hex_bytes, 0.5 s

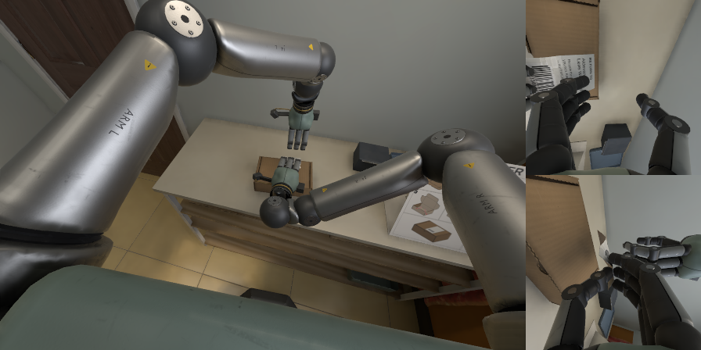R 94 489 422, 28 31 91, 6 -95 30, 0, tips 0 -9 145, 23 3 146, 0 7 146, -23 3 146. L 124 465 538, 4 97 22, 14 -23 96, 69, tips 0 44 145, 23 -43 146, 0 -43 147, -23 -43 146. Base. Head 10 52. Camera 1445, 0 79 61, 100 0 0

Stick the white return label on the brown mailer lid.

82E6B787F8008157FAFFF80080080080080080080080080080080080083C7F7943800800800726800800800800800800800800800800800800800800800800800
